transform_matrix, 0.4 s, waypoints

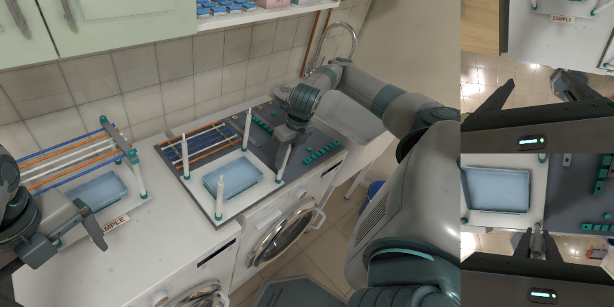R 391 -196 119, 1 2 -100, -38 -92 -2, 30. L 532 435 265, 0 0 -100, 0 -100 0, 128. Base. Camera 232 421 736, 37 -61 -70, -81 -58 7
right matrix: 0.925 -0.380 0.012 0.391 -0.380 -0.925 0.017 -0.196 0.005 -0.020 -1.000 0.119; gripper: 0.030
left matrix: 1.000 0.001 -0.002 0.532 0.001 -1.000 -0.002 0.435 -0.002 0.002 -1.000 0.265; gripper: 0.128
base: 0.000 0.000 0.000

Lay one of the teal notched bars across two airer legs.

right matrix: 0.925 -0.380 0.012 0.430 -0.380 -0.925 0.017 -0.217 0.005 -0.020 -1.000 0.129
left matrix: 1.000 0.002 -0.001 0.532 0.002 -1.000 -0.001 0.434 -0.001 0.001 -1.000 0.265
